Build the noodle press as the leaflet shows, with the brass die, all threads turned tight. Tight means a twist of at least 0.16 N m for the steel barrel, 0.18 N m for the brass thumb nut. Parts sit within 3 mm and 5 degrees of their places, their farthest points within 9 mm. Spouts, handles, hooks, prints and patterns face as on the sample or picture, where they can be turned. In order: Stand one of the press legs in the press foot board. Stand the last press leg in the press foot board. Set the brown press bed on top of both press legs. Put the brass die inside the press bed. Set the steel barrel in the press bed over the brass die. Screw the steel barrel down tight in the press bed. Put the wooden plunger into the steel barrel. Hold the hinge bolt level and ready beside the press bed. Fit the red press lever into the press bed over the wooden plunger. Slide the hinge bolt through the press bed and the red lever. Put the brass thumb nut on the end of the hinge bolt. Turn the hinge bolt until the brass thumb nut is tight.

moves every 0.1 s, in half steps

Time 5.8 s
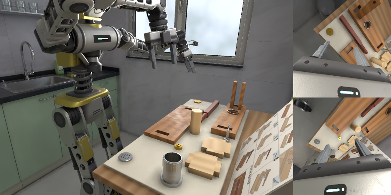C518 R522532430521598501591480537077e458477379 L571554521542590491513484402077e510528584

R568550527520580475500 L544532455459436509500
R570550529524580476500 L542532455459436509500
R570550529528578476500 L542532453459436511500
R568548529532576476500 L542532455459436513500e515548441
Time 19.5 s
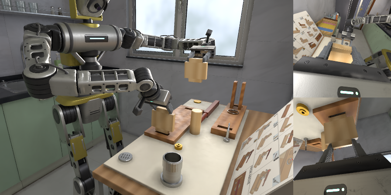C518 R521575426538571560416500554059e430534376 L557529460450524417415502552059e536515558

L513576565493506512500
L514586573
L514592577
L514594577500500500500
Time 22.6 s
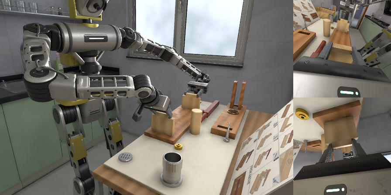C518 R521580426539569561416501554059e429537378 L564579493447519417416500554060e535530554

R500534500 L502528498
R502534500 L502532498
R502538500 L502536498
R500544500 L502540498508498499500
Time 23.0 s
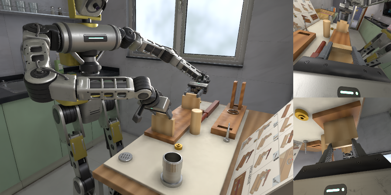C518 R521580426539568561416501554060e430537378 L564580493447517417416500554060e535532552

hold
hold
hold
R500540500496500504500 L502536498
R500532500 L502530498508498499500
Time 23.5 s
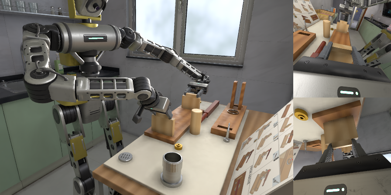C518 R521580426540568562416501553059e429538378 L564580493447517417416500554060e535532552

R500522500496500502500 L502520498506500498500
R500510500498500502500 L500510498504500498500
R500504500 L500504498502500500500
R500500500498500500517 L502500498502500500517
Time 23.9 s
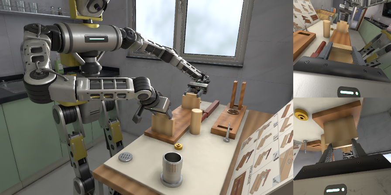C518 R521580426540568562416501554059e429538378 L564580493447516417416500554063e535531554

hold
R500500500 L500500500500500500500
hold
hold
hold
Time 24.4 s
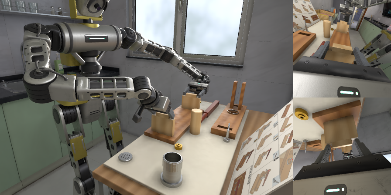C518 R521580426540568561416501553076e429538378 L564579493447516417416500554077e535531553

R496494494 L504494506
R489486485 L507486513502500498500
R478470468498502502500 L516478523510500495500
R465458455492502503500 L524474532523500492533
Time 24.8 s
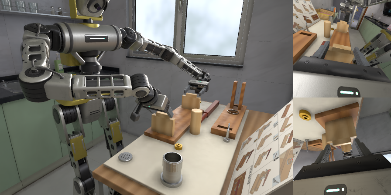C518 R519576423540569561416501554076e426535375 L566577496447520418416500554077e535528555

R452450442484506503500 L531480537541500485500
R441446435478508504500 L533492537560500481500
R433444429471510508500 L535498537570498475500
R430444424467512508500 L539500539575494470500
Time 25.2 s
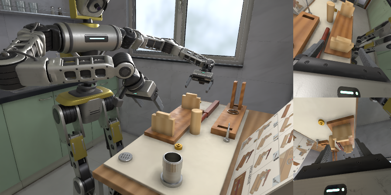C518 R506564409540579546419507558076e414524367 L573574504453558434415490551110e534517560

R426442422465514507500 L541500541575492468500
R426440422465512509500 L541498541575492468500
R426440422467512510500 L543496543573490466500
R426442422467512508500 L545492546571488461500
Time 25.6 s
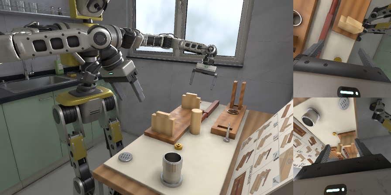C518 R490551392539590520424518563076e399512363 L582573513476594475409487539110e534512562

R426440422465512507500 L543488545569488461500
R426438422465514509500 L541486541563490463500
R426438420465514509500 L532490531546492471500
R426438422465512509500 L521494520529494482500
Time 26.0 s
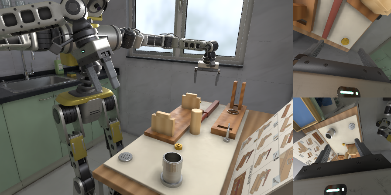C518 R473538375534594492430531564076e386504364 L591570521502598517404498528110e535512560

R427438426467512510500 L509496509515498491500
R433444431469512508500 L502500502504500496500
R450458448477508506500
R468474467486504503500
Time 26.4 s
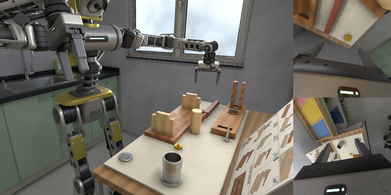C518 R459526361528591470433541562076e377500366 L592569522507597524404500526110e536512559

R487488485494502502500
hold
hold
hold
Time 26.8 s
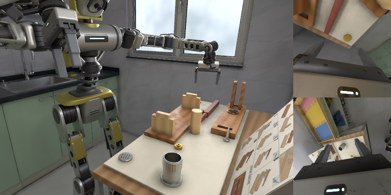C518 R457524359527590467433542561076e376500366 L592569522507597523404500526110e536512559

B500500499
B500500490
B500500474
R498500498 L500500498 B500500457
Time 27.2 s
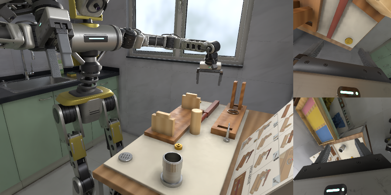C518 R451524357525590465436542564076e372500368 L594570514508597523405500531110e538512555

R496500498 L500500496 B500500445
L500500496 B500500438
R498500500 B500500438
Re500494502 B500500444
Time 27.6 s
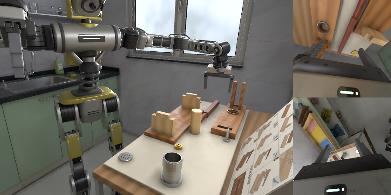C518 R426524355518590462449542575076e351500380 L596570482512597521412500548110e549513534

B500500456
R502500500 B500500471
L502500502
R504500500 L502500504
